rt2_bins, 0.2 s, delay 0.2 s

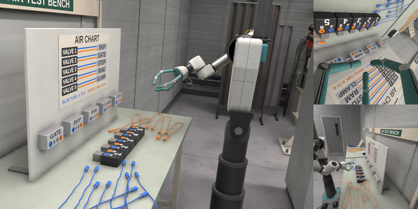R 419 -283 287, 60 70 -40, -2 51 86, 25, tips 0 -19 200, 16 10 200, -16 10 200. Base. Camera 81 1217 607, 21 -94 -26, -97 -24 7

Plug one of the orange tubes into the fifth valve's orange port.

0 128 128 128 127 128 127 218 128 128 128 128 128 128 128 128 128 128 128 128
